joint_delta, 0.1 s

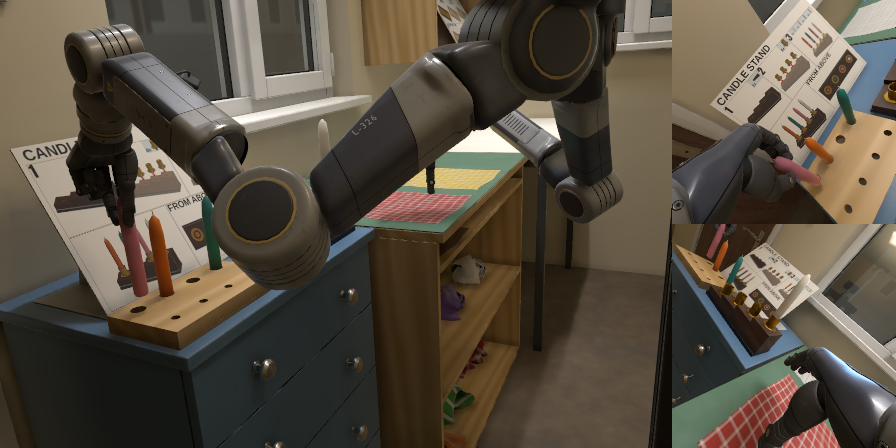R joints 91 24 -55 108 64 -83 -45, 437 -330 842, 27 14 -95, 84 45 31, 96, tips 15 -12 123, 21 106 124, 4 106 125, -13 107 122, -28 104 102. L joints 45 64 -46 76 58 -84 -13, 604 290 933, 0 0 -100, -91 42 0, 12, tips 16 -34 124, 24 -63 125, 6 -60 125, -10 -43 56, -22 -42 51. Torso joints 499. Base. Camera -28 791 1121, 48 -83 -29, -87 -48 -8

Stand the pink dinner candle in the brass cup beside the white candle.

R500501500501500500501500 L527500495569513464540488t501483494i498508498m499508496r500500500l501501500 B500500500
